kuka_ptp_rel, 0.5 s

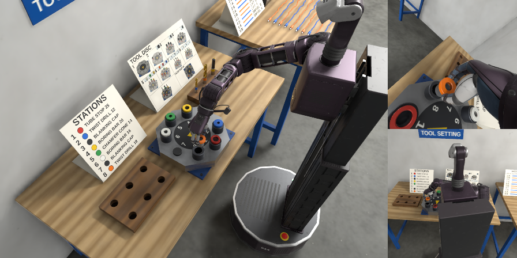R joints 62 4 -78 89 58 -62 7, 433 192 956, 0 0 -100, 28 96 0, 33, tips 13 14 105, 21 61 106, 5 59 105, -8 36 47, -19 35 43. Torso joints 737. Base. Camera 220 920 1997, 19 -58 -79, -95 -32 1

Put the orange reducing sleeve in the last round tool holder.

PTP_REL {A1 -1.72, A2 -1.97, A3 -0.94, A4 -3.56, A5 -2.22, A6 2.04, A7 -0.05}
GRIP(18.8)
